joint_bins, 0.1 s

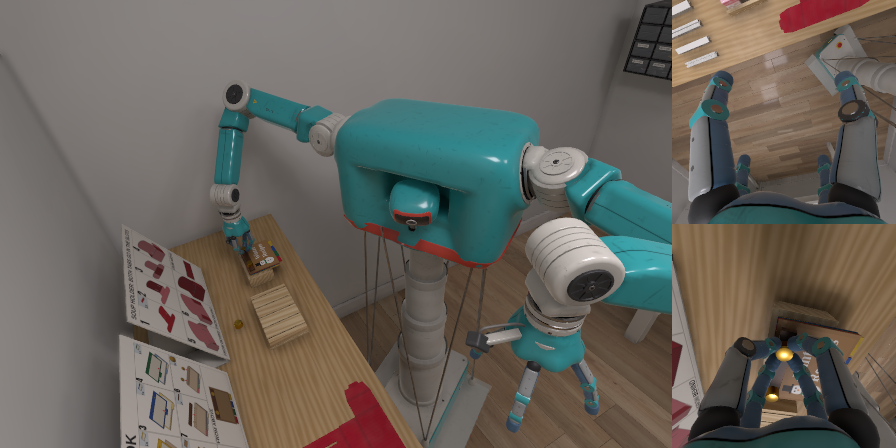R joints 2 107 -50 115 85 -40 -100, 224 -554 74, 0 0 -100, -50 87 0, 13, tips 0 -13 123, 14 0 122, 0 14 123, -13 0 124. L joints 65 73 -39 110 -82 109 -37, 410 335 355, 0 0 -100, 0 -100 0, 126, tips 0 73 123, 73 0 123, 0 -73 123, -73 0 123. Torso joints 545. Base. Camera 766 334 851, -61 -53 -59, -59 80 -11

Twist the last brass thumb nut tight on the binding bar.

128 127 129 128 128 127 174 1 128 128 128 128 128 128 128 128 128 128 128 128 128 128 128 128 128 128 128 255 128 128 128 128 128 128 128 128 128 128 128 128 128 128 128 128
